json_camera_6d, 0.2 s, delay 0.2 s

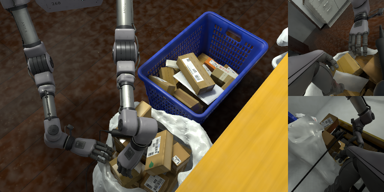R -183 255 1308, 59 58 56, 78 -22 -59, 85, tips 15 -3 124, 25 97 125, 5 97 125, -15 97 122, -38 96 106. L -51 267 1181, 18 54 83, 80 -57 19, 47, tips 15 -16 124, 23 -78 126, 5 -78 125, -14 -78 122, -35 -78 109. Base. Camera 1551, 0 -55 -84
{"right": {"position": [-0.183, 0.255, 1.308], "rotation": [0.219, -0.785, 0.580, 0.778, -0.218, -0.589], "gripper": 0.085, "thumb": [0.015, -0.003, 0.124], "index": [0.025, 0.097, 0.125], "middle": [0.005, 0.097, 0.125], "ring": [-0.015, 0.097, 0.122], "little": [-0.038, 0.096, 0.106]}, "left": {"position": [-0.051, 0.267, 1.181], "rotation": [-0.573, -0.625, 0.529, 0.800, -0.568, 0.195], "gripper": 0.047, "thumb": [0.015, -0.016, 0.124], "index": [0.023, -0.078, 0.126], "middle": [0.005, -0.078, 0.125], "ring": [-0.014, -0.078, 0.122], "little": [-0.035, -0.078, 0.109]}, "base": [0.000, 0.000, 0.000]}

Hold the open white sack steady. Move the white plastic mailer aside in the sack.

{"right": {"position": [-0.182, 0.264, 1.317], "rotation": [0.220, -0.785, 0.580, 0.778, -0.217, -0.589], "gripper": 0.085, "thumb": [0.015, -0.004, 0.124], "index": [0.025, 0.097, 0.125], "middle": [0.005, 0.097, 0.125], "ring": [-0.015, 0.096, 0.122], "little": [-0.039, 0.096, 0.107]}, "left": {"position": [-0.049, 0.274, 1.192], "rotation": [-0.573, -0.624, 0.532, 0.800, -0.567, 0.196], "gripper": 0.048, "thumb": [0.015, -0.015, 0.124], "index": [0.023, -0.078, 0.126], "middle": [0.005, -0.078, 0.125], "ring": [-0.014, -0.078, 0.122], "little": [-0.034, -0.079, 0.109]}, "base": [0.000, 0.000, 0.000]}
